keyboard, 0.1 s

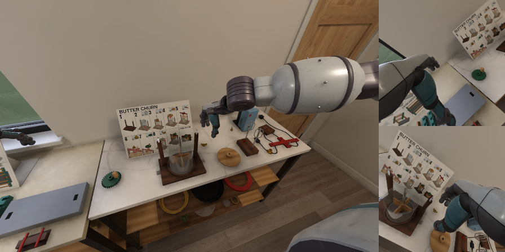R 94 410 479, 0 100 0, -35 0 94, 60, tips 22 18 153, 33 98 155, 9 98 155. L -578 363 256, 0 100 0, 5 0 -100, 119, tips 21 28 143, 30 -144 145, 6 -144 146. Base. Head -18 40. Camera 677, 0 64 77, 100 0 0

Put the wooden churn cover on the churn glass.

R> d15 f14 w3 q1 x4 thumb 0 2 0 index 0 -1 -1 middle 0 -1 0
